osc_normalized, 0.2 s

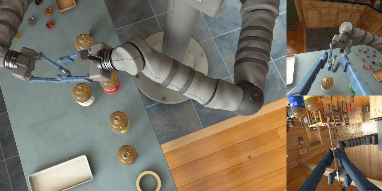R 581 -156 309, -26 96 -10, -97 -26 0, 4. L 576 -138 399, 43 -75 -50, -87 -50 1, 36. Camera 695 220 1238, -20 -13 -97, -52 85 -1

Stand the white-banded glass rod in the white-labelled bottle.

[0.000, 0.000, 0.000, 0.000, 0.000, 0.000, 0.92, 0.006, -0.004, -0.006, -0.002, 0.006, 0.000, 0.43]
